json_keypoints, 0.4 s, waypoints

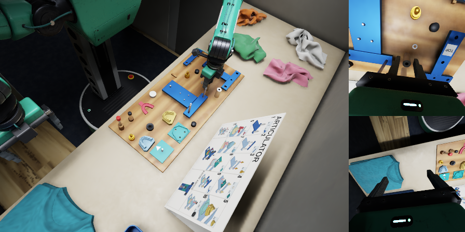R 429 -522 1085, 0 0 -100, 0 100 0, 110. L 583 116 856, 0 0 -100, -1 100 0, 38. Base. Camera 805 -487 1612, -26 42 -87, 77 63 7
{"right": {"points": [428.9, -522.2, 1205.5, 428.7, -586.9, 1085.4, 428.6, -456.9, 1085.6]}, "left": {"points": [583.4, 116.1, 976.4, 582.8, 145.1, 856.4, 583.3, 87.5, 856.3]}, "base": [0.0, 0.0, 0.000]}

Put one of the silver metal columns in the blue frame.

{"right": {"points": [428.6, -522.1, 1205.5, 428.6, -586.9, 1085.4, 428.4, -456.9, 1085.5]}, "left": {"points": [583.2, 116.2, 976.4, 583.1, 126.3, 856.4, 583.1, 106.3, 856.4]}, "base": [-0.1, -0.8, -0.001]}
